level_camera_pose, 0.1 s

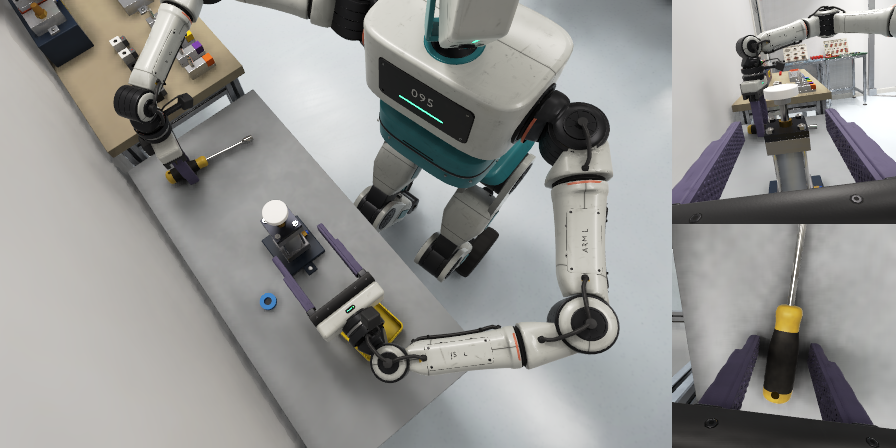R -447 946 538, 0 100 0, 48 0 -87, 54. L -135 790 274, -60 0 80, 80 -1 60, 90. Base. Camera 961, -8 92 37, 100 9 0
R388737385500600500548500413054 L466697319440500580580499560090 B500500500

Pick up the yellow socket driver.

R388736385500600500548500413014
